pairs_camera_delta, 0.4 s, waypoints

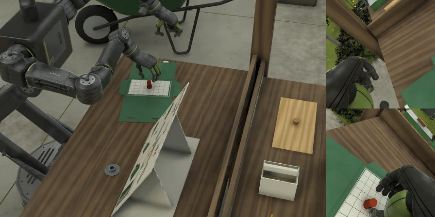R -62 -137 1975, 3 76 65, 100 3 -9, 33, tips 14 23 125, 21 70 126, 4 71 125, -12 71 122, -27 73 109. L 26 -313 2052, 4 76 65, -98 -10 17, 27, tips 17 -18 107, 16 -76 108, 6 -44 74, -10 -40 66, -22 -39 59. Base. Camera 1248, -4 -76 -65

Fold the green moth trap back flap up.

R: position x=-1 y=-20 z=-16 rotation rx=+0.0 ry=+0.0 rz=+0.0 grip=+1 thumb thumb_x=+0 thumb_y=-1 thumb_z=+0 index index_x=+0 index_y=+1 index_z=+0 middle middle_x=+0 middle_y=+1 middle_z=+0 little little_x=+0 little_y=+1 little_z=+0 | L: position x=+0 y=+0 z=+0 rotation rx=+0.1 ry=+0.0 rz=+0.0 grip=-1 thumb thumb_x=+0 thumb_y=+0 thumb_z=+0 index index_x=+0 index_y=+1 index_z=+0 middle middle_x=+0 middle_y=+0 middle_z=+0 ring ring_x=+0 ring_y=+0 ring_z=-1 little little_x=+0 little_y=+0 little_z=+0 | base forward=+0 left=+0 turn_left=+0.0
